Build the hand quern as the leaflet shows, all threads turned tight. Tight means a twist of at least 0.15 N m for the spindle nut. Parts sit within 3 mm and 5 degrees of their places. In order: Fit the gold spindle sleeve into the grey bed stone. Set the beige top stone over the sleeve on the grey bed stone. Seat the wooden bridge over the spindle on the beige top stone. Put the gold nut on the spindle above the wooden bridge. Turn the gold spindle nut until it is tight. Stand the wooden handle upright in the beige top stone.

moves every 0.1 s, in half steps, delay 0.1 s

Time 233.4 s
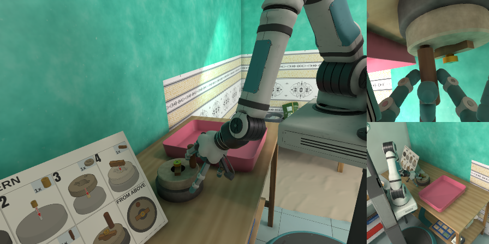C520 R501593412445562556429430508083t500392635i612464629m512515652r512483593l482495651e575462395

hold
hold
hold
Rt500491494m504506500l493497500
Rm505507500
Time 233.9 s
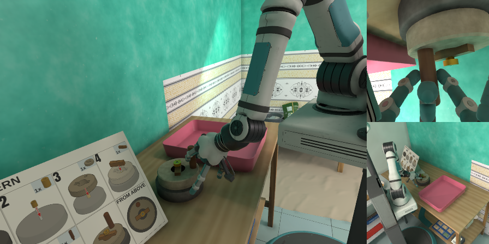C520 R501594412445562556429430508083t500392635i612464629m512516652r512483593l482495651e574462394

Rt500491494l493496500
Rt500493494m505507500l493497500
Rt500493494m505507499l492497499
Rm505506499l493498499
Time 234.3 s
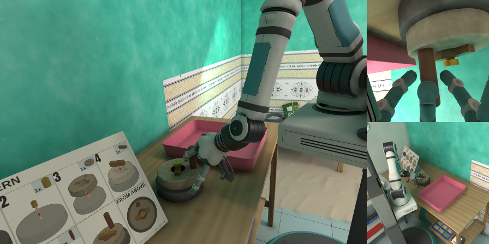C520 R501594412445562556429430508097t500380627i612464629m517523652r512483593l474492651e574462394

Rm502504499l496499499
Rm500500498l500500498
Rm499499497l502500497
Rm499498497
Rm499498498
hold
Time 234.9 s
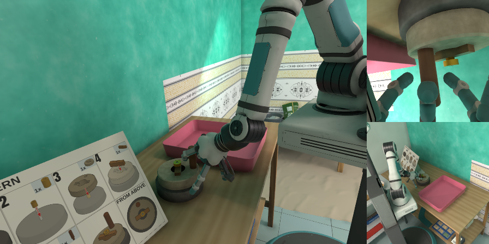C520 R501594412445562556429430508102t500376623i612464629m518525647r512483593l471490647e574462394

R503498500
R509488494
R518474486
R528456474
R537444465
